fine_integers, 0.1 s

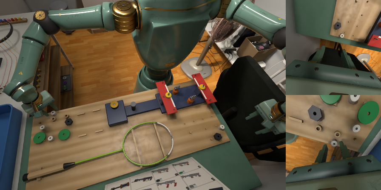R 264 -696 59, 0 1 -100, 50 -87 -1, 39. L 626 166 192, 0 0 -100, -100 1 0, 53. Base. Camera 658 -339 733, -46 16 -87, 28 96 3
26434,-69600,5923,-30252,-8056,29,3862,62640,16650,19223,-22120,22266,-1,5293,0,0,0

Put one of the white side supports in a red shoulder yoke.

26381,-69977,5509,-30325,-8080,53,3862,62628,16675,19245,-22118,22267,-1,5293,0,12,5
